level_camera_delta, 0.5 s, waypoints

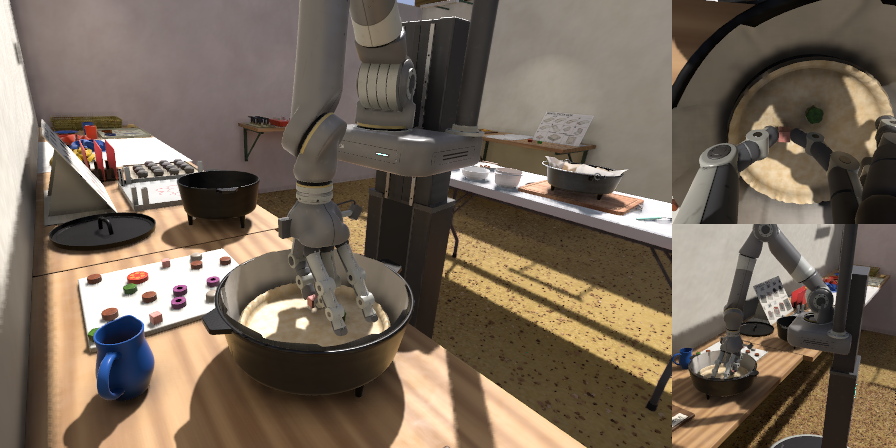R -23 356 589, 2 100 -2, 59 -3 -81, 14, tips 0 -19 176, 30 118 162, 0 18 178, -30 118 162. Base. Camera 439, 2 35 94, 100 -5 0

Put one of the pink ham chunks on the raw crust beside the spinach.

R500513499499500500502t500498500i500500499m500502500r500500500
